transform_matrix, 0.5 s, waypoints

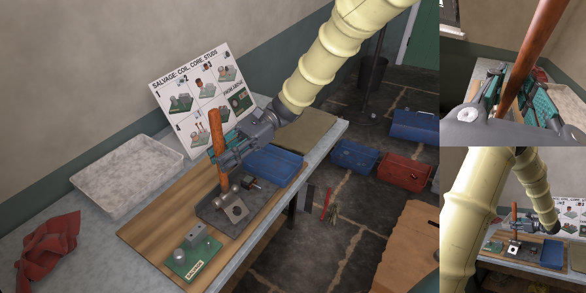R 643 104 224, -21 95 -22, 98 22 -1, 29. Camera 100 297 718, 74 -26 -62, -39 -92 -8
matrix: -0.042 0.976 -0.213 0.643 0.214 0.217 0.952 0.104 0.976 -0.006 -0.218 0.224; gripper: 0.029

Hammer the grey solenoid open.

matrix: -0.076 0.952 -0.295 0.639 0.249 0.305 0.919 0.104 0.965 -0.004 -0.261 0.129
